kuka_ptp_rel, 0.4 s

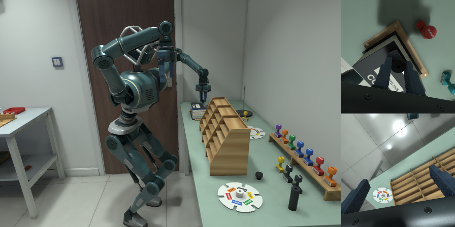R joints -8 136 37 89 -42 108 -154, 356 -322 415, 0 0 -100, 0 100 0, 110. L joints -22 124 11 118 -67 64 98, 377 354 114, 1 0 -100, 91 -41 1, 23. Torso joints 291. Base. Camera 724 -1258 594, -34 88 -33, 94 35 -4

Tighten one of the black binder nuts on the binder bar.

R: PTP_REL {A1 0.02, A2 -0.03, A3 -0.01, A4 0.09, A5 -0.01, A6 -0.04, A7 0.04}
L: PTP_REL {A1 -2.54, A2 -5.63, A3 5.69, A4 0.04, A5 -4.18, A6 5.28, A7 -45.10}
L: GRIP(17.6)
